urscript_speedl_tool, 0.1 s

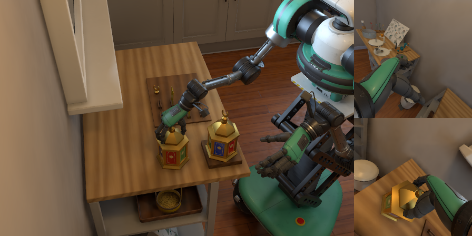R -25 1165 1099, -3 100 0, -91 -3 -42, 76, tips 15 2 124, 23 92 126, 6 93 125, -10 43 56, -22 42 51. L 243 905 784, -80 58 19, 25 3 97, 96, tips 15 12 123, 21 -106 124, 4 -106 125, -13 -107 122, -28 -104 102. Base. Camera 1298, 0 70 72, 100 1 0

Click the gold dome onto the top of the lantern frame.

speedl(in_tool([0.000, 0.000, 0.000, 0.00, 0.00, 0.00]), a=5) # right
rq_move(93) # right
set_thumb([0.000, 0.000, 0.000]) # right
set_index([0.000, 0.000, 0.000]) # right
set_middle([0.000, 0.000, 0.000]) # right
set_ring([0.000, 0.000, 0.000]) # right
set_little([0.000, 0.000, 0.000]) # right
speedl(in_tool([0.000, 0.000, 0.000, 0.00, 0.00, 0.00]), a=5) # left
rq_move(0) # left
set_thumb([0.000, 0.000, 0.000]) # left
set_index([0.000, 0.000, 0.000]) # left
set_middle([0.000, 0.000, 0.000]) # left
set_ring([0.000, 0.000, 0.000]) # left
set_little([0.000, 0.000, 0.000]) # left
set_base([0.000, 0.000, 0.00])
